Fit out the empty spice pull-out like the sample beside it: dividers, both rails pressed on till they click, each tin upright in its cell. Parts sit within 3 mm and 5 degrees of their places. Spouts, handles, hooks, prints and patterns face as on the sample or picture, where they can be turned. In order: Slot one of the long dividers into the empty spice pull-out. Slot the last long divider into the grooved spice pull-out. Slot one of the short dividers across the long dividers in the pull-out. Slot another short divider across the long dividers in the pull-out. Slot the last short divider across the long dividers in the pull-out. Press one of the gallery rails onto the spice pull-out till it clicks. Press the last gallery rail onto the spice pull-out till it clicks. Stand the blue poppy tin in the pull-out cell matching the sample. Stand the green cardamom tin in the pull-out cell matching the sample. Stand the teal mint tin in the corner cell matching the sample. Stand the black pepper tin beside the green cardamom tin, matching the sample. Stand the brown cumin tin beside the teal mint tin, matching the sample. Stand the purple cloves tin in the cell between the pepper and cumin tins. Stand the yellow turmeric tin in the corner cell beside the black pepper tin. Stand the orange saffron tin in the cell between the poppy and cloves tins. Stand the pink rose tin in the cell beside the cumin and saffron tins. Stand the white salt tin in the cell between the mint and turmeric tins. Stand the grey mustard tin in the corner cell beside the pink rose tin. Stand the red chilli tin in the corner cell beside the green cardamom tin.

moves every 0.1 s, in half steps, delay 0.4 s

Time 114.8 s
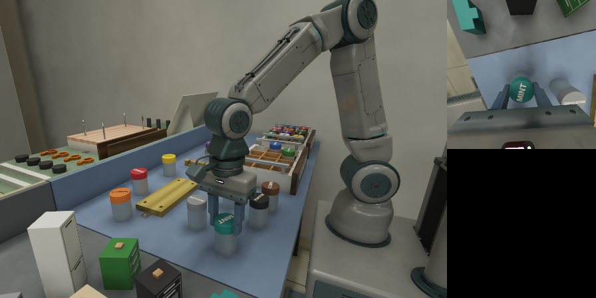C518 R502579355500600499416500554048e567473392

R502452506500514500500
R503448507500528500500
R504448516500536500500
R504452522500538500500
R506458530500538500500
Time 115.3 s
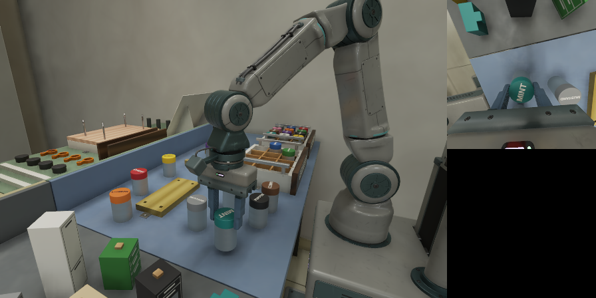C518 R502575355500600499417500555048e569472392

R505462535502538499500
R507466538502538499500
R508470542500538500500
R509476544500538500500
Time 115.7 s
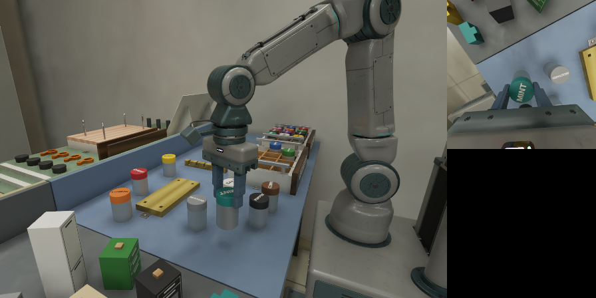C518 R503564359500600499434501575048e577470390

R510480546500538500500
R509482548500538500500
R509484548500538500500
R511488549500538500500
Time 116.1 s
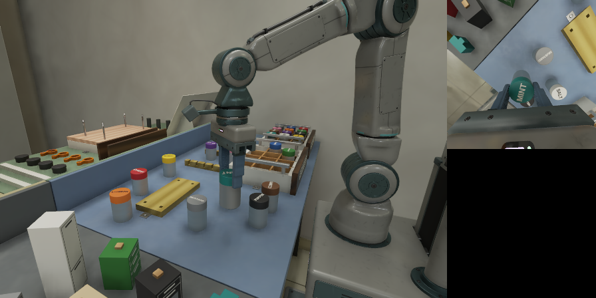C518 R505557367500600499458501591048e585469390

R511490549502538499500
R511490549502538499500
R507492551500538500500
R510494552500538500500
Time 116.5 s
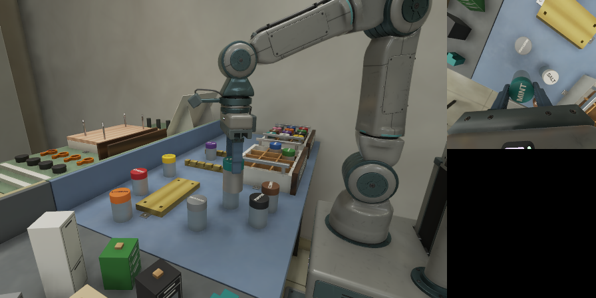C518 R507553378500600499485501599048e590468389

R510496552500538500500
R509496550500538500500
R509498550500538500500
R512498551502538499500
